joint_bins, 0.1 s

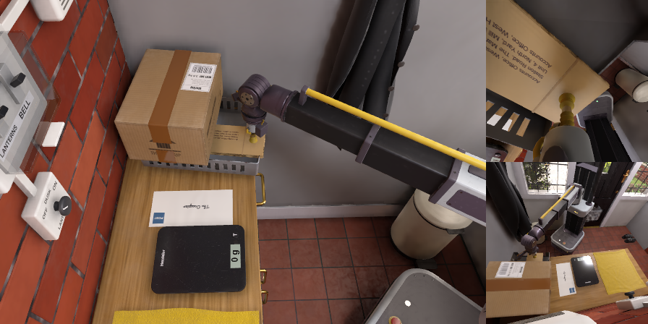R joints -12 92 157 178 0 -92 12, 848 165 896, 0 0 -100, 0 -100 0, 0. Torso joints 559. Camera 385 692 1706, 42 -44 -79, -72 -69 0

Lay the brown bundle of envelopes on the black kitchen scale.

131 129 121 121 127 126 123 0 128
